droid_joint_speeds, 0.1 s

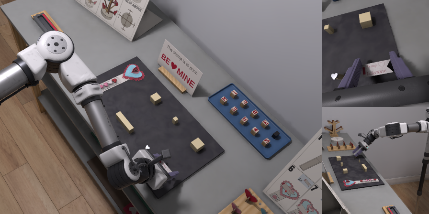R joints -13 93 112 115 143 81 -111, 723 -297 47, 72 -5 -69, -7 -100 1, 58. Torso joints 628. Base. Camera 330 -573 1040, 43 37 -82, 74 -66 9

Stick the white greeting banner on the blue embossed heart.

[-0.05, 0.12, -0.14, 0.06, -0.15, 0.03, 0.09, 0.52, 0.001, 0.000, 0.000, 0.00]
